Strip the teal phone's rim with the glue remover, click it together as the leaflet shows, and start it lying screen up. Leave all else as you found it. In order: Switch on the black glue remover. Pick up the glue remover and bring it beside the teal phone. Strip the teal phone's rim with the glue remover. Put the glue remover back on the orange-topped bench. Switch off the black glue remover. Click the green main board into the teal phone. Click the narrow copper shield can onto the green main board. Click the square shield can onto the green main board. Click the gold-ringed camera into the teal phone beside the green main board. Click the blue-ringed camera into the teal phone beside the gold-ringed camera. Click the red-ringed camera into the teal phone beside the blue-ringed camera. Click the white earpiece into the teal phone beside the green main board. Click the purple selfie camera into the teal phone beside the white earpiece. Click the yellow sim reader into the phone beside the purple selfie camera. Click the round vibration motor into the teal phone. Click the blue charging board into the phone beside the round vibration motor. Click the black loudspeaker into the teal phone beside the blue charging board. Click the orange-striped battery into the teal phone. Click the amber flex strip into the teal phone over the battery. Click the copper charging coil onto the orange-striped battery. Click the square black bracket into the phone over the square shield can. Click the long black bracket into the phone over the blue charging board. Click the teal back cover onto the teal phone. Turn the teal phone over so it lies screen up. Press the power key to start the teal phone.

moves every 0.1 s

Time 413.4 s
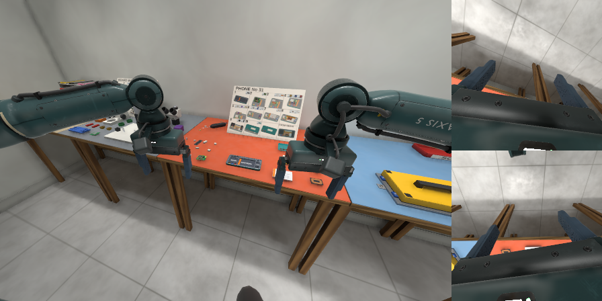C533 R548568317500600500401500513110e614523282 L461568334500600500401500512110e395525301 E507533

hold
hold
B501503497
B502506494
B504508491
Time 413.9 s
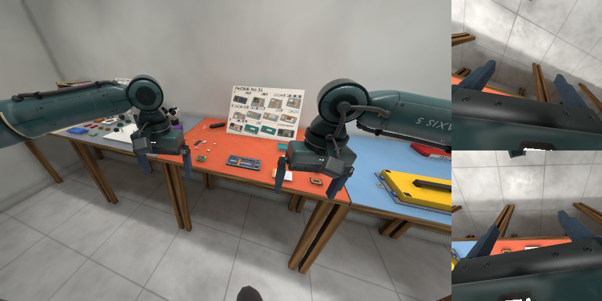C533 R548568318500600500401500514110e614523282 L461568335500600500401500512110e395525301 E507533

B505510489
B506513486
B507517483
B508519480
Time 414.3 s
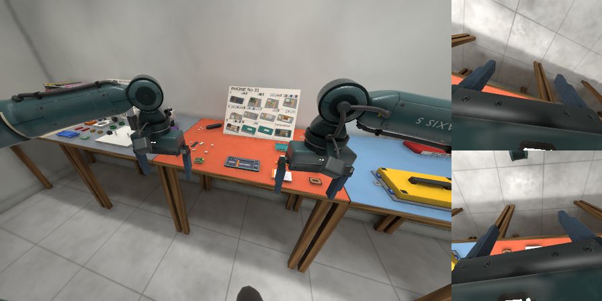C532 R544570314500600500401499516110e609526277 L457571334500600500401500515110e391528301 E507533

B509521478
B510523475
B511525473
B512527471
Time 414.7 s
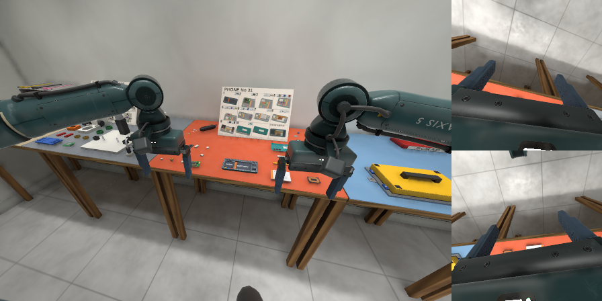C533 R547569315500600500401499515110e613525279 L460570333500600500401500513110e395527299 E507533

B513529468
B514531466
B515533465
B516535463
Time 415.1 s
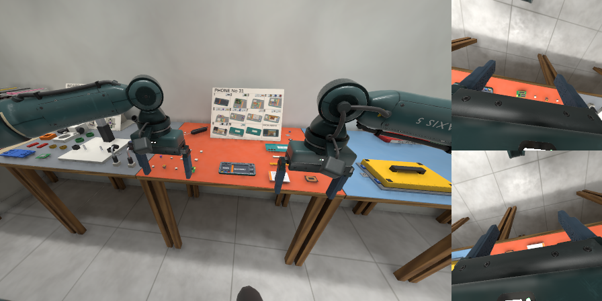C532 R546569315499600500401499514110e613525279 L459570333500600500401500513110e394527298 E507533

B516536461
B517537460
B517538459
B518539458
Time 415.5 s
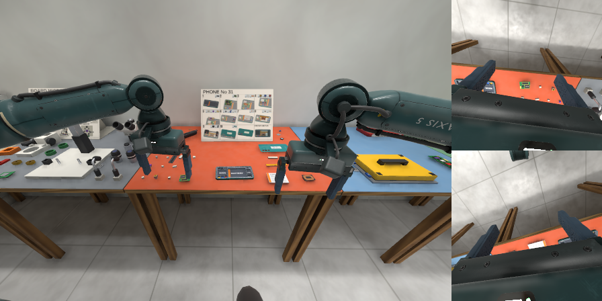C533 R545571314500600500401499515110e611527278 L458571332500600500401500513110e392528296 E507533

B518540457
B519540456
B519541456
B519541456
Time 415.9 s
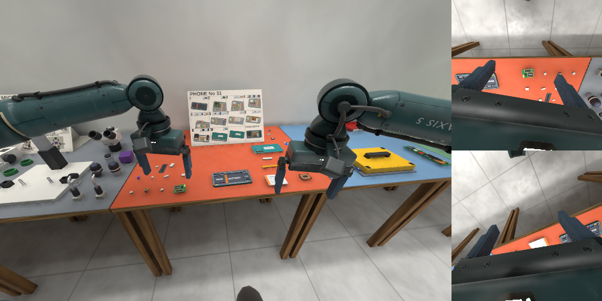C533 R545570316499600500401499514110e612526280 L458571334500600500401500513110e393528298 E507533

B519541456
B519541455
B519541456
B518540457
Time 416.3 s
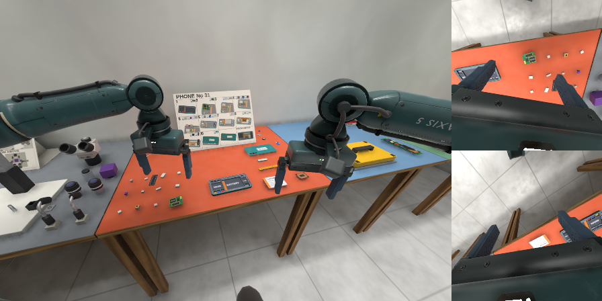C532 R545570315500600500401499515110e612526279 L458571334500600500401500514110e393528299 E507533

B518539457
B518538458
B518538459
B517537460
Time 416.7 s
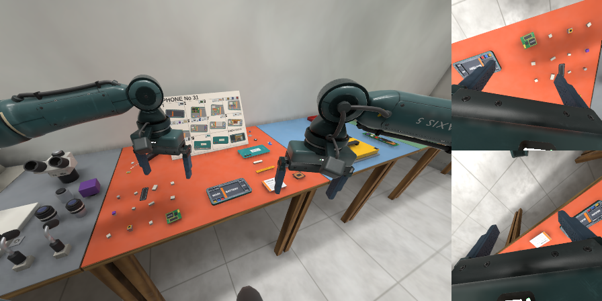C533 R546569313500600500401499514110e613525277 L459570330500600500401500513110e394527295 E507533

B516536462
B515534464
B514532466
B514530467
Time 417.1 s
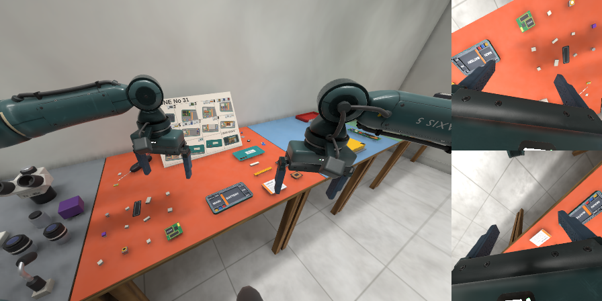C533 R546569314500600500401499514110e612525279 L459569332500600500401500513110e394526297 E507533

B513529469
B512527471
B511525473
B510522476
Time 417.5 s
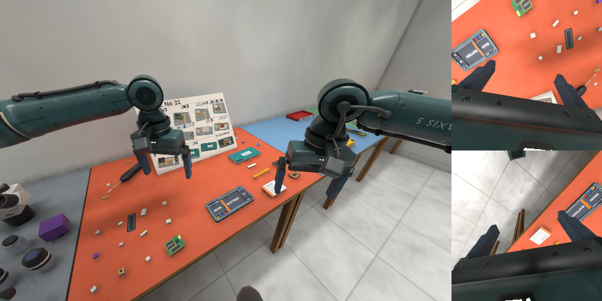C532 R547570314500600500401500514110e614526279 L460570332500600500401500512110e395527297 E507533

B508520479
B507517481
B506515484
B506513487
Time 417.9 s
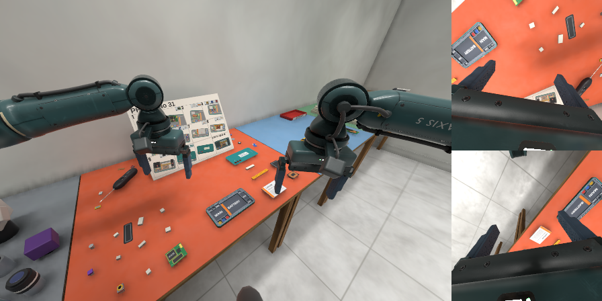C533 R547571313500600500401499515110e612527277 L460572332500600500401500513110e394528298 E507533

B505510490
B503507492
B501504495
hold
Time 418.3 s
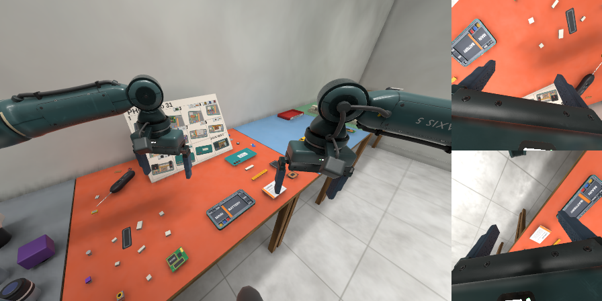C533 R542570311500600500401500513110e608526275 L455570327500600500401500512110e389527294 E507533

hold
hold
hold
R500496500e500496500 L500496500e500496500
R500490500e500490500 L500490500e500490500
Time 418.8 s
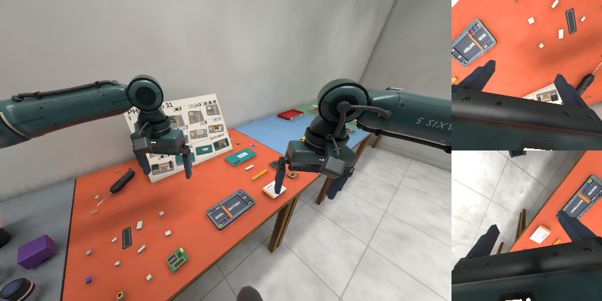C533 R542569311500600500401500513110e608525275 L455570328500600500401500511110e389527294 E507533

R500482500e500483500 L500482500e500483500
R500477500e500478500 L500477500e500478500
R500472500e499475500 L500472500e501475500
R500474500e499477500 L500474500e501477500
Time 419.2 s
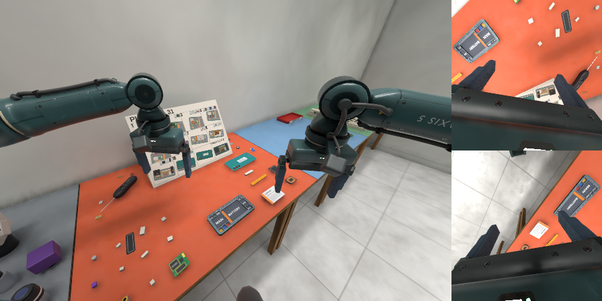C534 R547571310500600500401499513110e613527275 L460571326500600500401500511110e395529292 E507533

R500479500e500480500 L500479500e500480500
R500481500e500480500 L500481500e500481500
R500482500e500480500 L500482500e500481500
R500481500e500481500 L500481500e500480500
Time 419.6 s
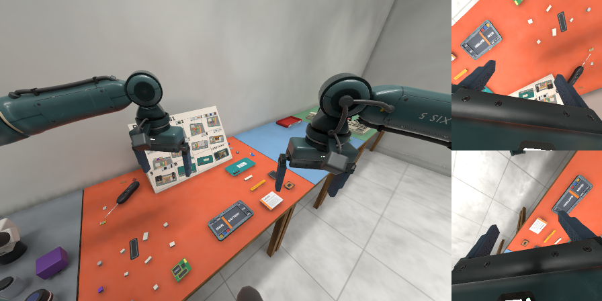C534 R547570312500600500401499513110e612527277 L460570329500600500401500512110e394529296 E507533

R500481500e500481500 L500481500e500480500
R500481500e500481500 L500481500e500481500
R500481500e500481500 L500481500e500481500
R500481500e500481500 L500481500e500481500
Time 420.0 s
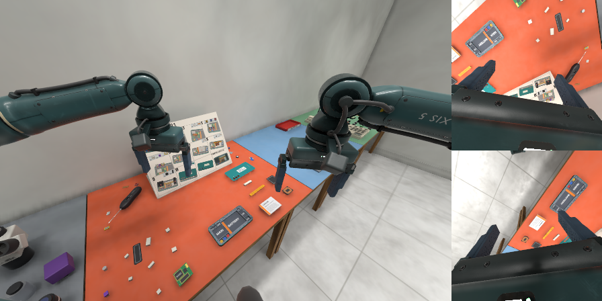C533 R546567313500600500401500513110e611524278 L458568330500600500401500511110e393526296 E507533

R500482500e500481500 L500482500e500482500
R500486500e501483500 L500486500e499483500
R500492500e501488500 L500492500e499488500
hold
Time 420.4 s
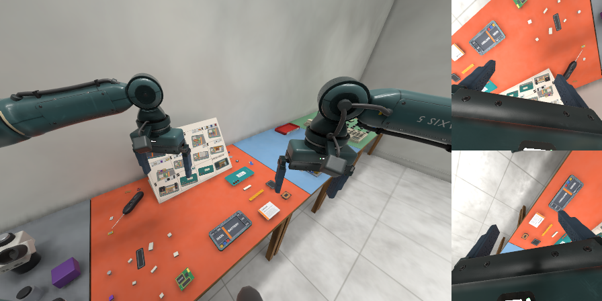C533 R547571308500600500401500514110e613527272 L460572325500600500401500512110e394529292 E507533

hold
hold
hold
R500499500
E512508
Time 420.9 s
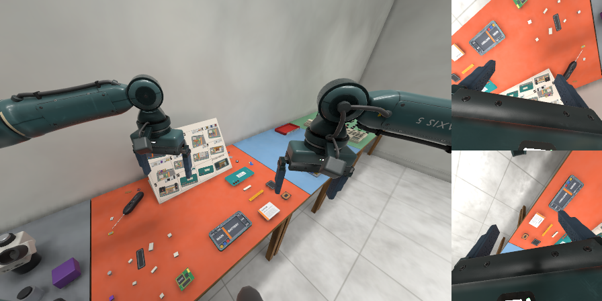C533 R547572308500600500401500514110e613528272 L460572325500600500401500512110e394530292 E507533

E537526
E565545
E580555
E572549
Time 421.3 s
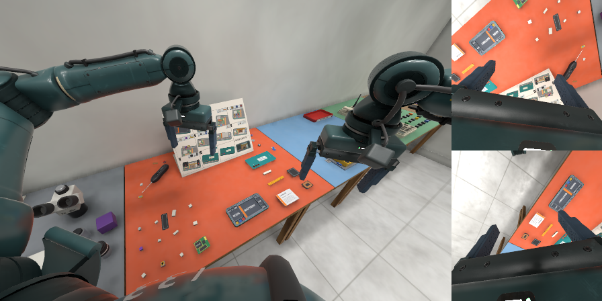C539 R559570309500600500404500529110e618526263 L475571339500600500404500527110e405528317 E519541

hold
hold
hold
hold
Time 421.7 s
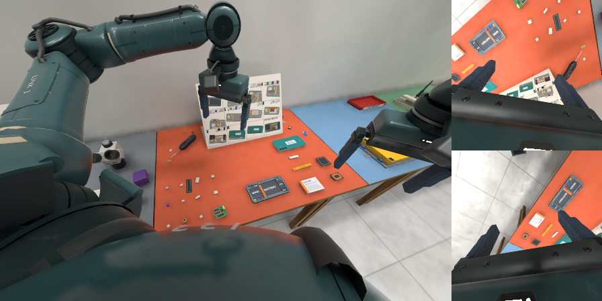C547 R575569293500600500412500548110e624525237 L500569340500600500411500546110e426526332 E528547

hold
hold
hold
R508502506 L495506505500500500460
R516505513 L489513510500500500460
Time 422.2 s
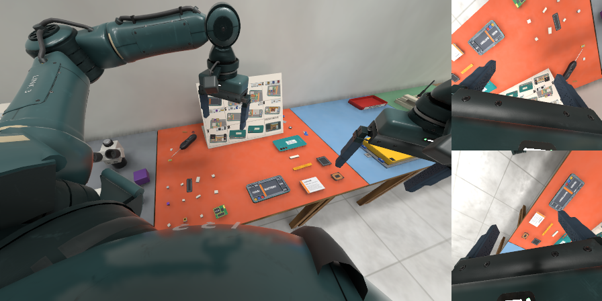C547 R577569295500600500412499548110e624525236 L499571341500600500412500547104e426527333 E528547

R526509522 L483521517500500500460
R533511528 L478526521500500500460
R539513531 L474530525500500500460
R541513533 L472533527500500500460
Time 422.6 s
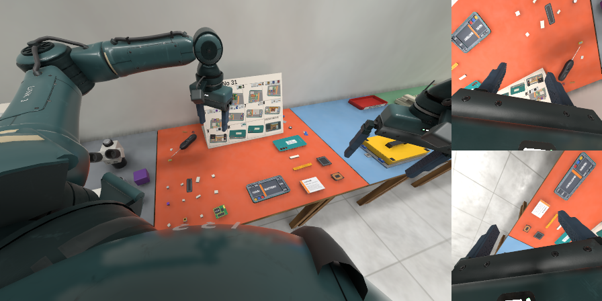C547 R592574306499600500412499548110e624528238 L489582351500600500412500547068e419533330 E528547

R543514534 L471534528500501500460
R543514535 L472534528500501500460
R542514535 L472534528500500500460e489509494
R541513534 L471534528501500500460
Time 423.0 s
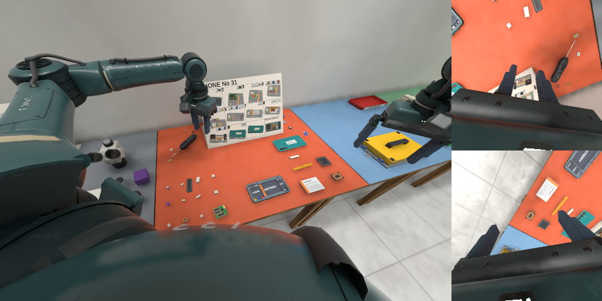C547 R609580320499600500412499548110e621532245 L478596362500600499412501547032e412538327 E528547

R537512530 L471533528501500500464
R532510526 L471534527
R524507520 L471534528500501500500
R516505514 L472534527
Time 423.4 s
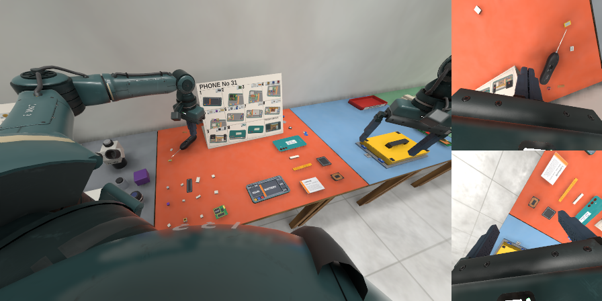C547 R621584330499600500412499548110e615535254 L465611374501600499412501548000e410543326 E528547

R509502508 L472533527
R503501503500500499500 L473532526
L476528523
L480524519501500501500e507505504
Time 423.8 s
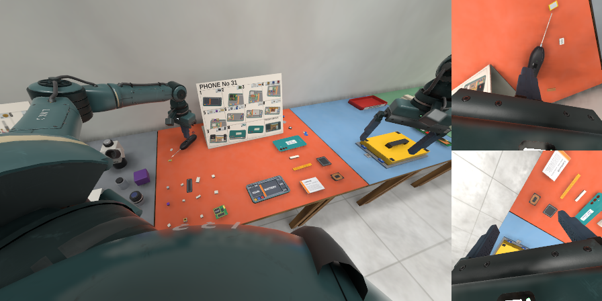C547 R623584331500600500412500548110e614535257 L455624384501600499412501548000e412548327 E528547

L486517515
L490511511
L495506505500501500500
L498502502
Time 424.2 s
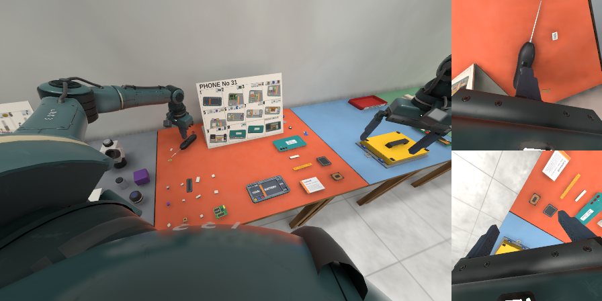C547 R623584331500600500412500548110e614535257 L451628388500600500413500549000e414549328 E528547

L500500500
hold
L500501500
L502505501
L504510501
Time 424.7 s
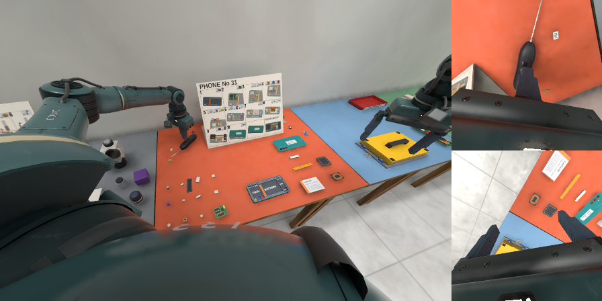C547 R623584331500600500412500548110e614535257 L452629388500600500413500549000e414549328 E528547

L504511501500501500500
L504510501
L503509501
L501509500
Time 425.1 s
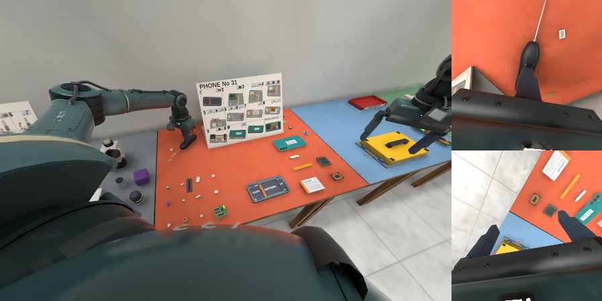C547 R623584331500600500412500548110e614535257 L453633389500600500413500549000e417551329 E528547

L500511500
L499514499
R500501502 L499514498
L498514497
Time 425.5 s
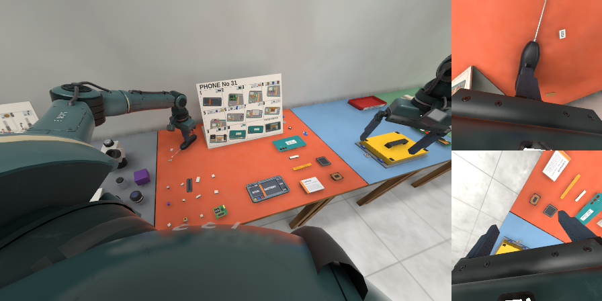C547 R623584332500600501412499548110e613535257 L453633389500600501413500549000e416551330 E528547

L497514495
L497514494
L496514493
L496514492
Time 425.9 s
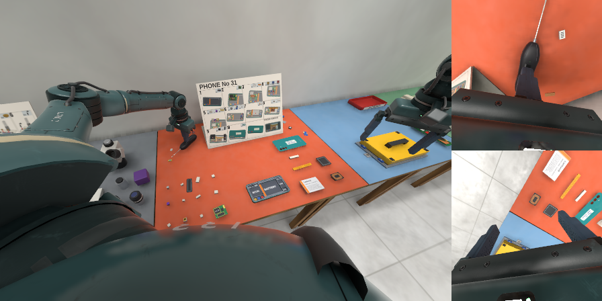C547 R623584331500600501412499548110e613535257 L452633389501600502413500549000e415551329 E528547

L496514492
L496514493
hold
hold
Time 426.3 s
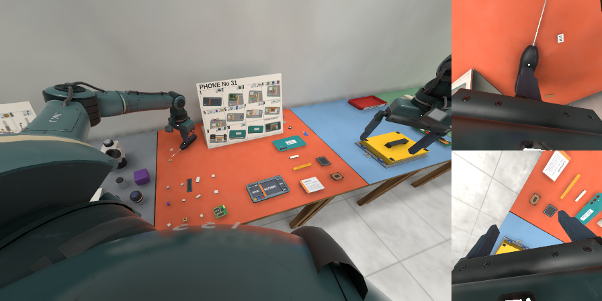C547 R623584331500600501412499548110e613535257 L452633388500600502413500549000e414551329 E528547

hold
hold
hold
hold
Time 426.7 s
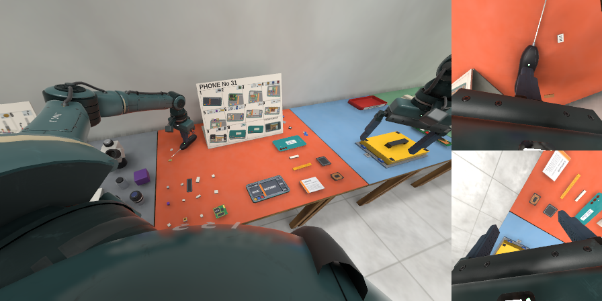C547 R623584331500600501412499548110e613535257 L452633388501600502413500549000e414551329 E528547

hold
hold
hold
hold
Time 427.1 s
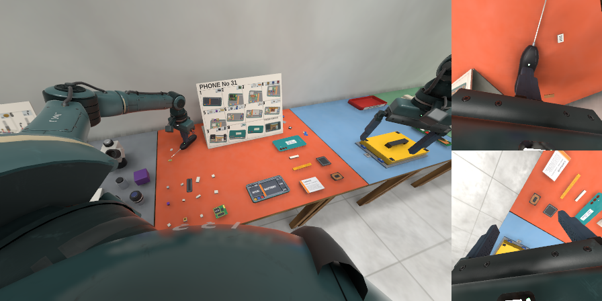C547 R623584331500600501412499548110e613535257 L452633388501600502413500549000e414551329 E528547

hold
L499503497498501501540
L499494499498501501540
L499491499499500500540
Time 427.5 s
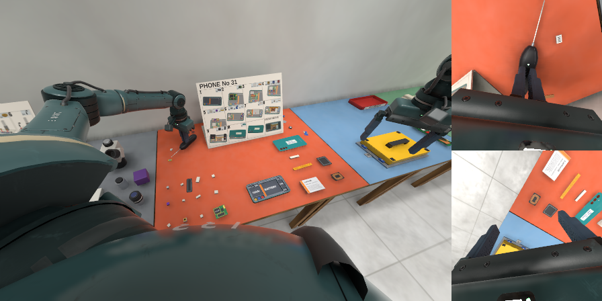C547 R623584331500600500412500548110e613535256 L452631387500600500413500550012e414550328 E528547

L499492497499499500540
L496499493496499502500
L495503492492500504500
L495504492490500506500
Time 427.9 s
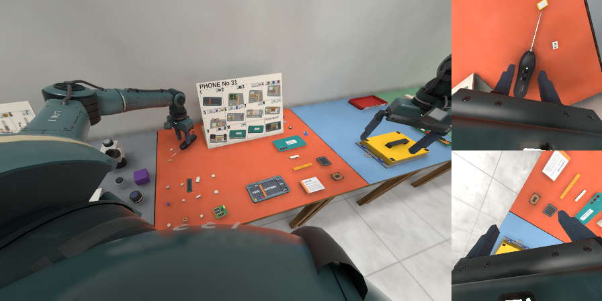C547 R623584331500600500412500548110e613535257 L450631384496600493413500549047e415550328 E528547

L496506493490500506500
L497512496493500504500
L499517499e511505504
L500517500
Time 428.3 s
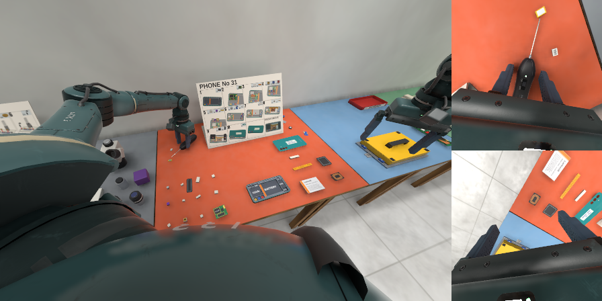C547 R623584331500600500412500548110e613535257 L449636383491598484413500549047e420553331 E528547

L500514500
hold
L500503500
hold
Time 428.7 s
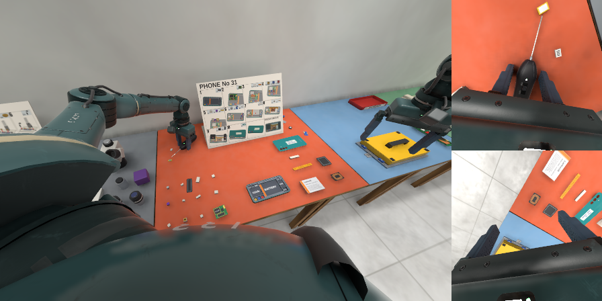C547 R623584331500600500412500548110e613535257 L449639383492598485413500549047e422554331 E528547

hold
hold
hold
hold
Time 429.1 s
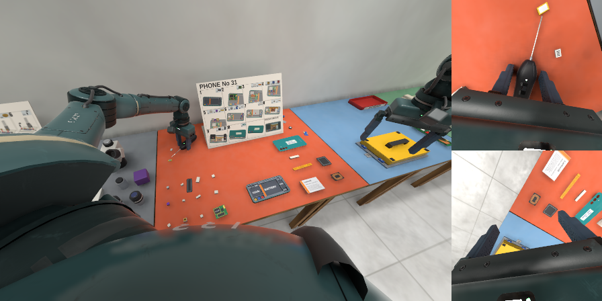C547 R623584331500600500412500548110e613535257 L449639383491598485413500549047e422554331 E528547

hold
hold
hold
hold
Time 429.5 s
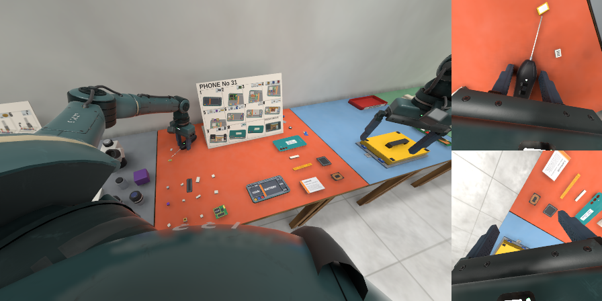C547 R623584331500600500412500548110e613535257 L449639383491598485413500549047e422554331 E528547

hold
hold
hold
L500500500500500500460
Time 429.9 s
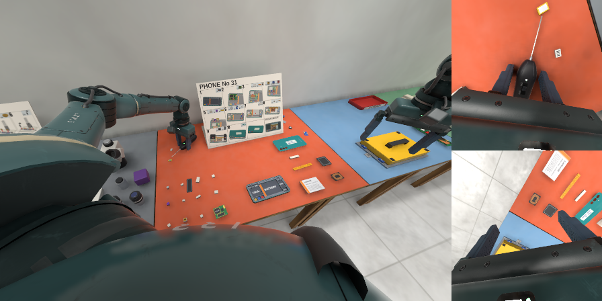C547 R623584331500600500412500548110e613535257 L449639383491598485413500549047e422554331 E528547

L500500500500500500460
L500500500500500500460
L500500500500500500464
hold
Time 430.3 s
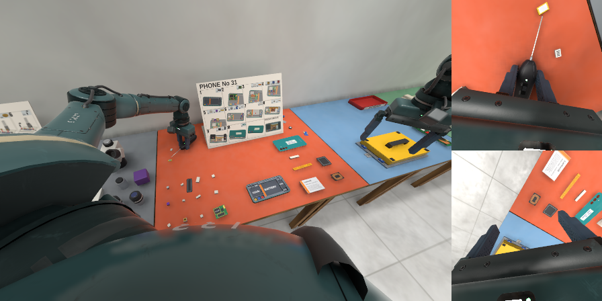C547 R623584331500600500412500548110e613535257 L449639383491598485413500549033e422554331 E528547

hold
hold
hold
hold
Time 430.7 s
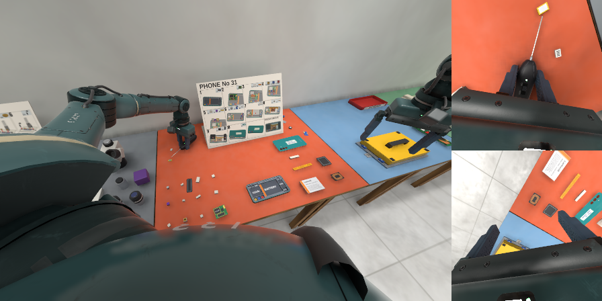C547 R623584331500600500412500548110e613535257 L449639383492598485413500549033e422554331 E528547

hold
hold
hold
hold
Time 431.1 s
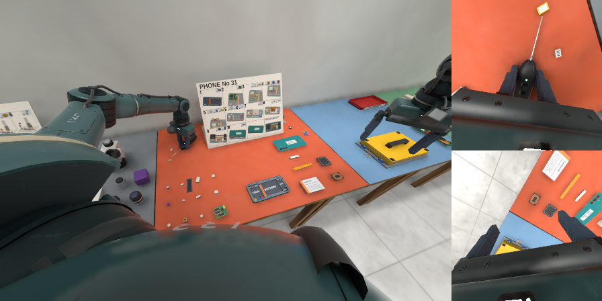C547 R623584331500600500412500548110e613535257 L449639383492598485413500549033e422554331 E528547

hold
hold
hold
hold
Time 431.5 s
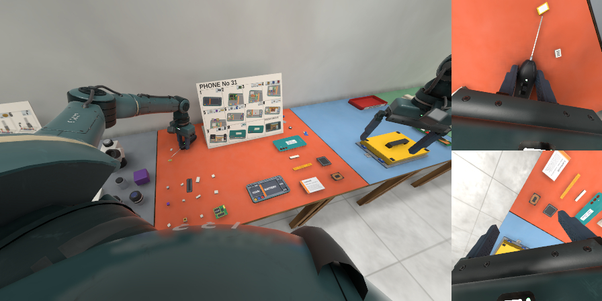C547 R623584331500600500412500548110e613535257 L449639383492598485413500549033e422554331 E528547

hold
hold
hold
hold
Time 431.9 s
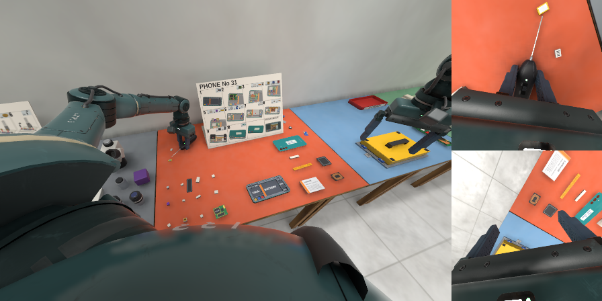C547 R623584331500600500412500548110e613535257 L449639383492598485413500549033e422554331 E528547

hold
hold
hold
hold
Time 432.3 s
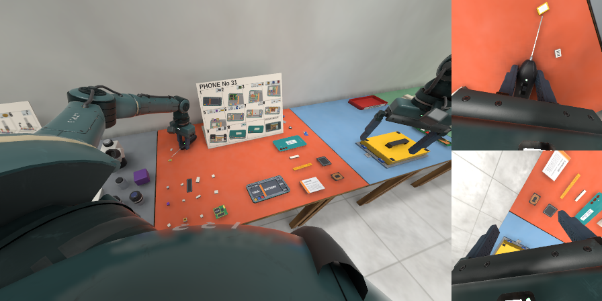C547 R623584331500600500412500548110e613535257 L449639383492598485413500549033e422554331 E528547

hold
hold
hold
hold
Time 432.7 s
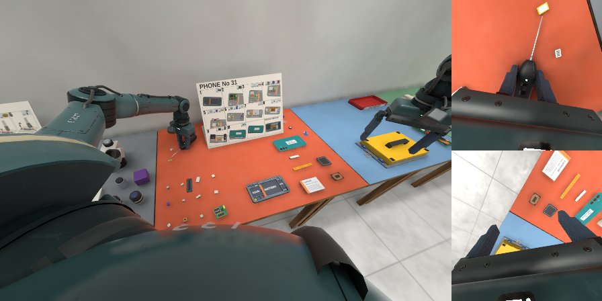C547 R623584331500600500412500548110e613535257 L449639383492598485413500549033e422554331 E528547

hold
hold
hold
hold
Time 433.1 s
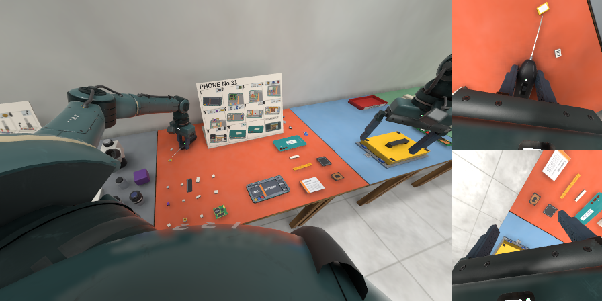C547 R623584331500600500412500548110e613535257 L449639383492598485413500549033e422554331 E528547

hold
hold
hold
hold
